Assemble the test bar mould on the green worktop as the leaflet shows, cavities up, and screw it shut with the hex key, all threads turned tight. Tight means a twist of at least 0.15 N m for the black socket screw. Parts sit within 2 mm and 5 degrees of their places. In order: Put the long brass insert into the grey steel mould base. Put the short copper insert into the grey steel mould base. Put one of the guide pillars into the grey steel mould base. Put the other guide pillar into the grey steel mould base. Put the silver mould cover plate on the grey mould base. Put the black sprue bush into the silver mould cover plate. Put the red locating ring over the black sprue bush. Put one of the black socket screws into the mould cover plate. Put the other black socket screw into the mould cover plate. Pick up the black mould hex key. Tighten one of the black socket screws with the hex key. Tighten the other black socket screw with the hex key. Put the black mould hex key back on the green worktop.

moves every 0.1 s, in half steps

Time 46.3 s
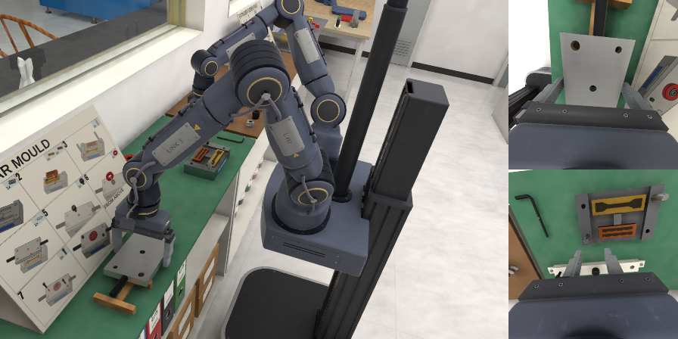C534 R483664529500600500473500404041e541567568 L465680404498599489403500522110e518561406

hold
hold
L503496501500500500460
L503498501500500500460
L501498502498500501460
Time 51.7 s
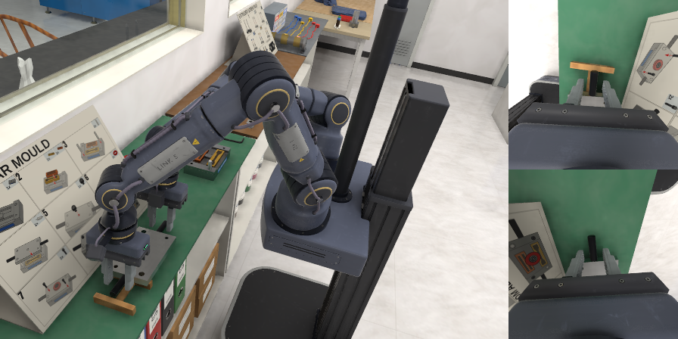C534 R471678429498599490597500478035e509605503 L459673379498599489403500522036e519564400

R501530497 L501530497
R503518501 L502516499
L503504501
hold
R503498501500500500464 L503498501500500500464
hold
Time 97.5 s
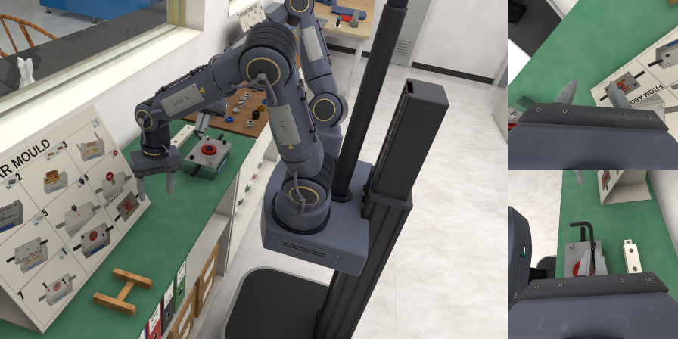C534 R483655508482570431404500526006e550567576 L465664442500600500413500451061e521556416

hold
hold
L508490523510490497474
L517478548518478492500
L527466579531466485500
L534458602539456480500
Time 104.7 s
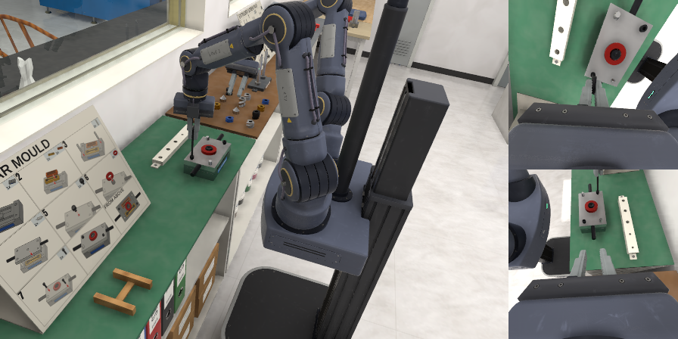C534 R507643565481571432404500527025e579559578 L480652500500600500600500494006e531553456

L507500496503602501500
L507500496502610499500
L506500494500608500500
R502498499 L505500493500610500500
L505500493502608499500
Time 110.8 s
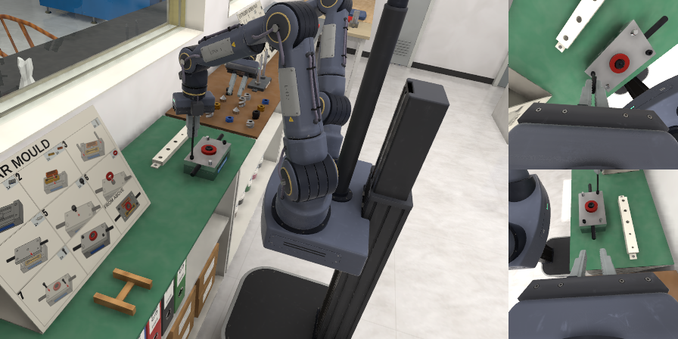C534 R507643565481571432404500527025e579559578 L480650500500600500592500540006e533552458

L503510496
L503508496500518500500
L505504497500562500500
L508500498500600500500
L508500498502616499500
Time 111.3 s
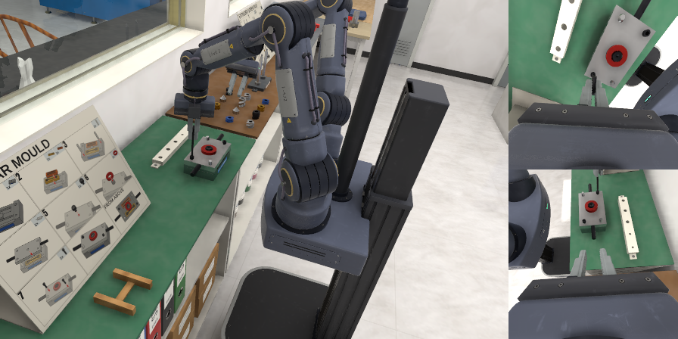C534 R507643565481571432404500527025e579559578 L481652500499600500600501498006e531552455

L507500496502616499500
L506500494502618499500
L506500494500618500500
L505500493500618500500
L505500493500618500500
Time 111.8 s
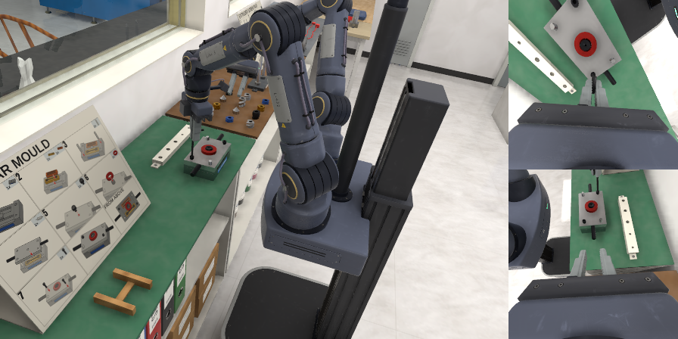C534 R507643565481571432404500527025e579559578 L482652499500600500544500410006e525553447

L504500491499616498500
L502500492499618498500
L500500491499618498500
L500500491500616500500
L498500492500618500500
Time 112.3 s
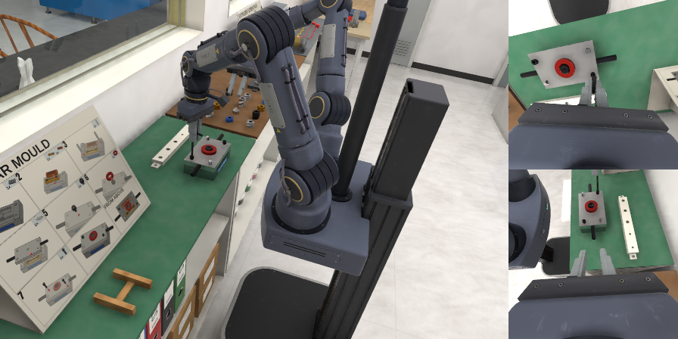C534 R507643565481571432404500527025e579559578 L482652497500600500439500421006e520555440

L496500493500614500500
L497500495499618498500
L495500496500616500500
L496500497500616500500
L495500498500616500500
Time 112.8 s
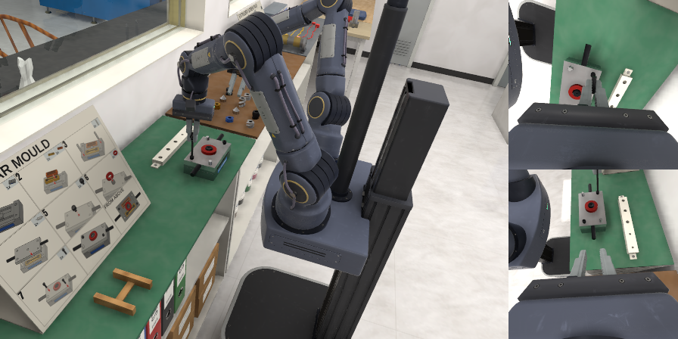C534 R507643565481571432404500527025e579559578 L480652496500600500402500518006e514558435

L496500500500616500500
L496500502500618500500
L499500503501616502500
L499500503501616502500
L500500504500616500500
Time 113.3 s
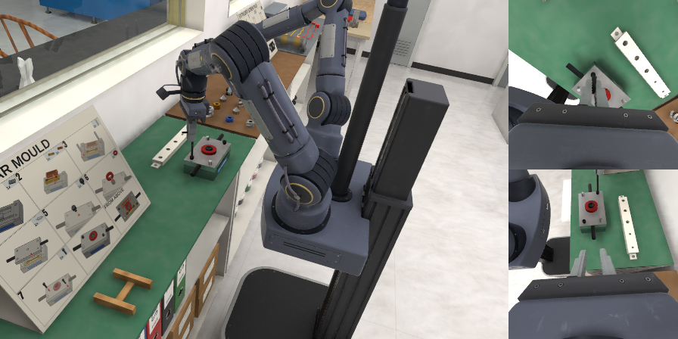C534 R507643565481571432404500527025e579559578 L479652497499600500472500596006e508562431

L500500504500600500500
L501500502500554500500
L502500499
hold
hold
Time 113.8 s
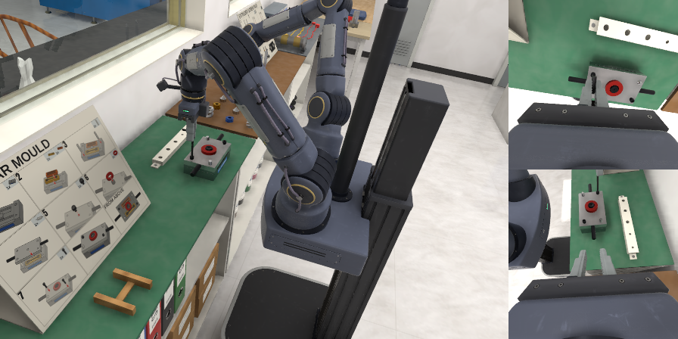C534 R507643565481571432404500527025e579559578 L479652498500600500517500599006e505564430

L501492497
L501486497500492500500
L502486495500452500500
L502494492500408500500
L505498493500388500500
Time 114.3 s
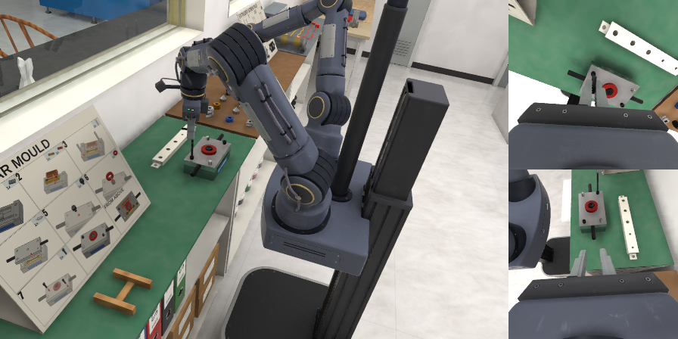C534 R507643565481571432404500527025e579559578 L479650498500600500482500598006e508562431

L505498493500382500500
L505498493500384500500
L506496494500386500500
L507498496500382500500
L507498496500384500500
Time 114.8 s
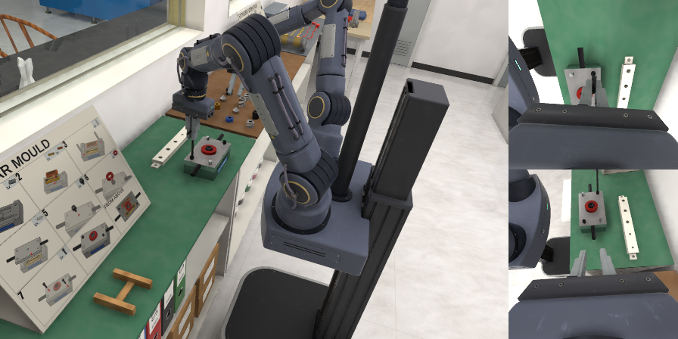C534 R507643565481571432404500527025e579559578 L480650496500600500404500529006e514558434

L508498498500382500500
L507498501500382500500
L507498501500384500500
L507498501500384500500
L505498502500384500500
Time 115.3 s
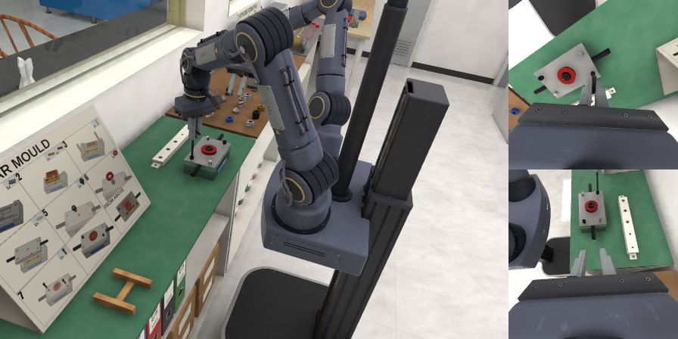C534 R507643565481571432404500527025e579559578 L482650497500600500431500427006e520555439

L505498504500382500500
L503498505500384500500
L503498505500382500500
L500498504500384500500
L499498503500384500500
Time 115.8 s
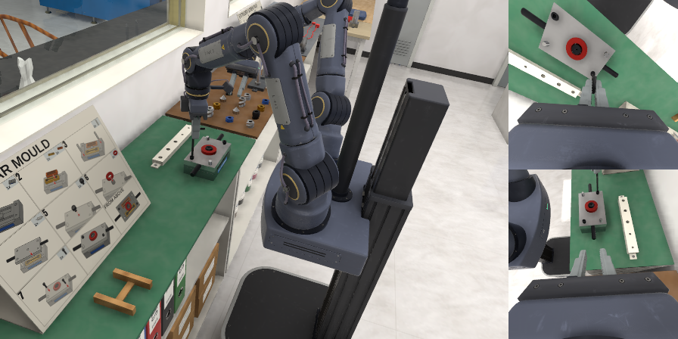C534 R507643565481571432404500527025e579559578 L482650499500600500534500406006e525553445

L496498502500384500500
L496498502501384502500
L496498502501384502500
L496498500500382500500
L495498498500382500500
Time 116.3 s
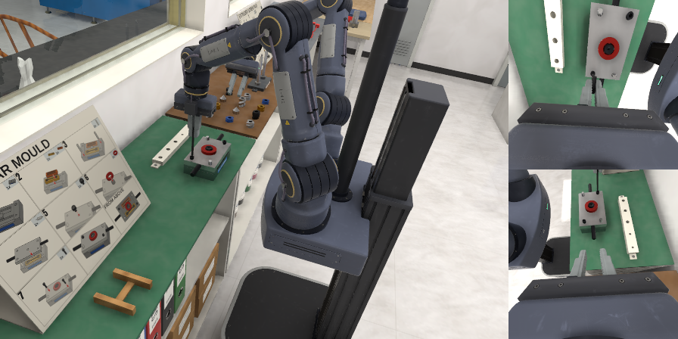C534 R507643565481571432404500527025e579559578 L481650500500600500599500487006e530552452

L496498497500390500500
L498498496501434502500
L500500496500476500500
L501500497500496500500
hold
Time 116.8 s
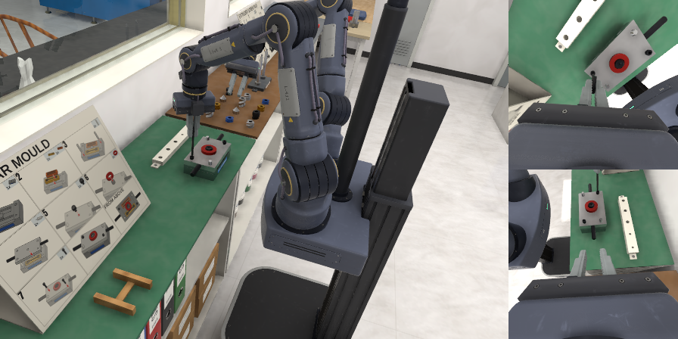C534 R507643565481571432404500527025e579559578 L480650499500600500592500540006e533552456

hold
L501502497
L501508497
L501512497
L501510497
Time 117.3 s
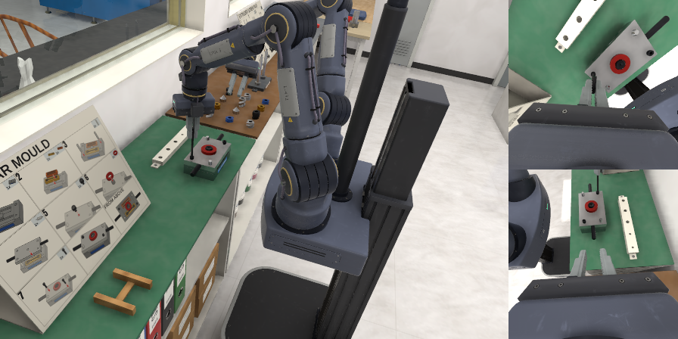C534 R507643565481571432404500527025e579559578 L480651499500600500592500540006e532552457

L504508498500526500500
L506502499498572501500
L508500498501604502500
L507500496502616499500
L507500496500616500500
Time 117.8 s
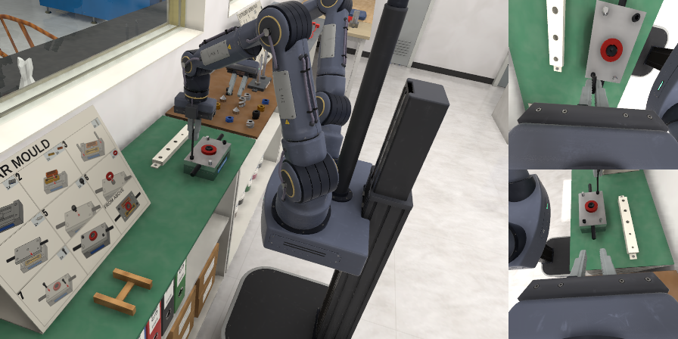C534 R507643565481571432404500527025e579559578 L481652500499600500599501483006e529553452

L506500494500616500500
L506500494500618500500
L505500493500618500500
L504500491500616500500
L502500492500616500500
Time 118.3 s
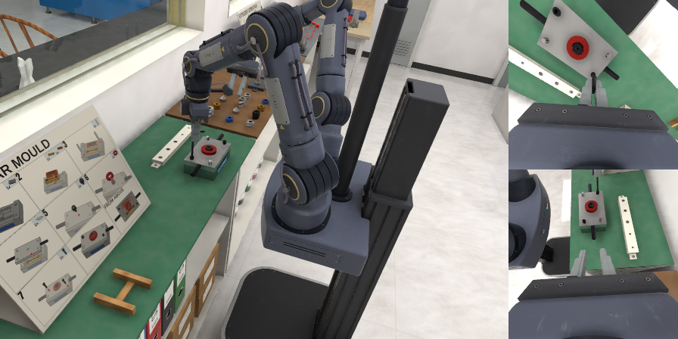C534 R507643565481571432404500527025e579559578 L482652498499600500519501402006e523553444

L501500490499618498500
L500500491499618498500
L498500492500616500500
L498500492500618500500
L497500495500616500500
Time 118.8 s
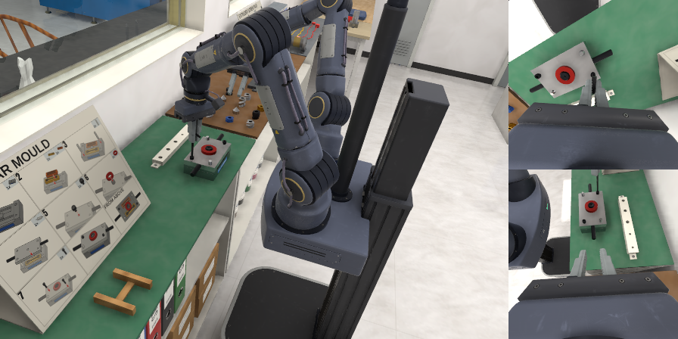C534 R507643565481571432404500527025e579559578 L481652497500600500421500439006e518556438

L495500496500618500500
L495500496500618500500
L496500497500616500500
L496500500500618500500
L496500500500616500500
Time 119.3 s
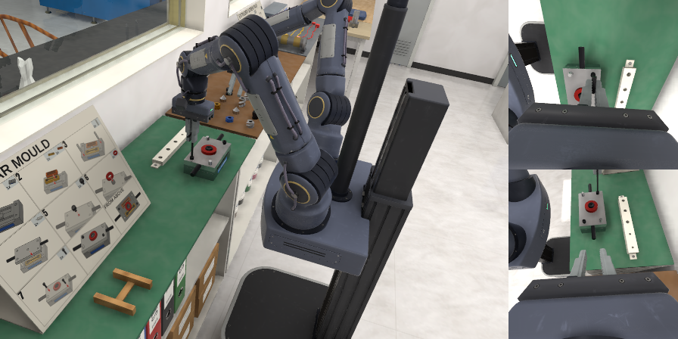C534 R507643565481571432404500527025e579559578 L480652497501600500409501542006e512559434

L496500502500620500500
L498500501501618502500
L499500503501616502500
L500500504500616500500
L499500503500592500500
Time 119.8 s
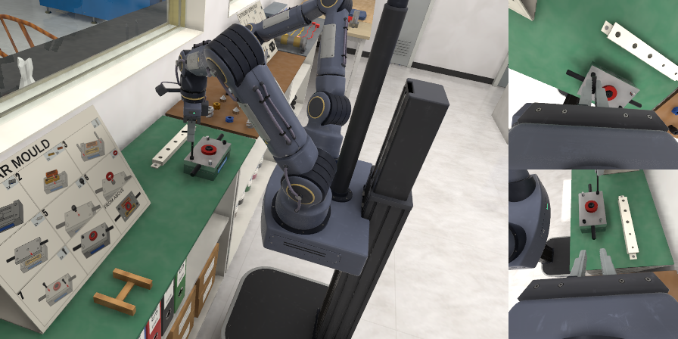C534 R507643565481571432404500527025e579559578 L479653498500600500498500600006e505564431

L500500500500544500500
hold
hold
L501492497
L501484497500492500500
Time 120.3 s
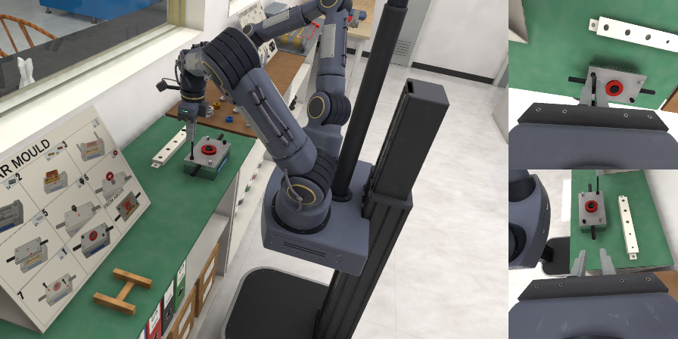C534 R507643565481571432404500527025e579559578 L479652498500600500517500598006e504565430

L502486495500452500500
L503494494499408503500
L505498493498386501500
L505498493500384500500
L505498493500384500500
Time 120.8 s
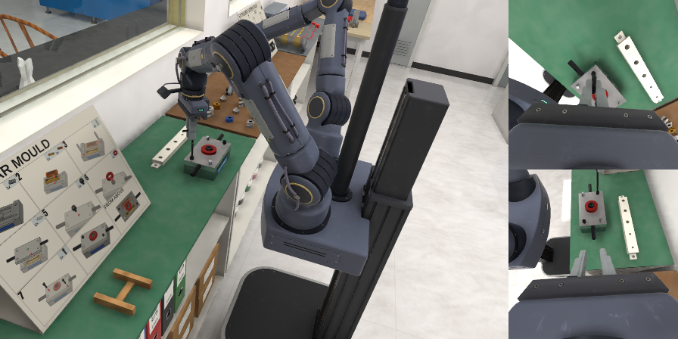C534 R507643565481571432404500527025e579559578 L479651497500600499442501582006e510560432

L506498494500382500500
L507498496500386500500
L507498496500384500500
L508498498500384500500
L509498500500384500500
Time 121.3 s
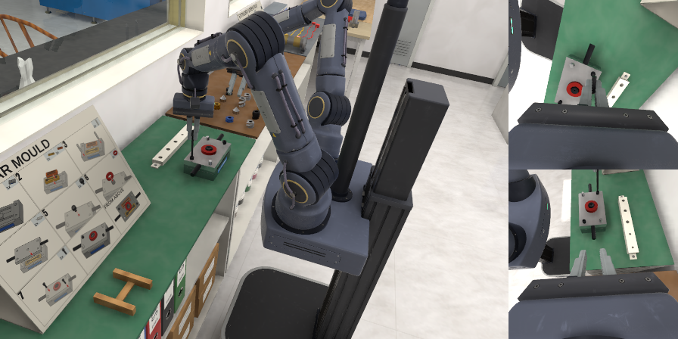C534 R507643565481571432404500527025e579559578 L481650496501600500401501484006e516557436

L507498501500384500500
L507498501500386500500
L506498503500386500500
L505498504500382500500
L503498505500382500500
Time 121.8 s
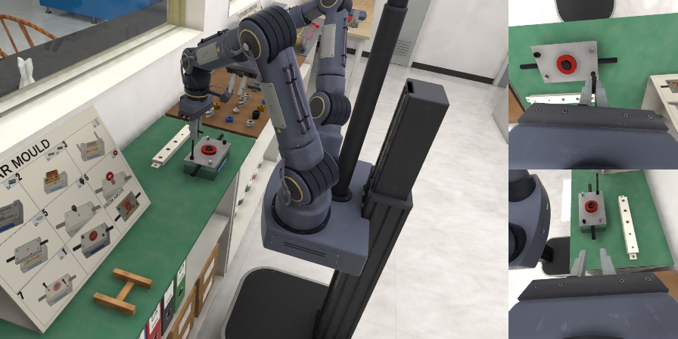C534 R507643565481571432404500527025e579559578 L482650497501600500458500409006e521554441

L500498504500382500500
L500498504501384502500
L500498504501386502500
L499498503500386500500
L496498502500382500500
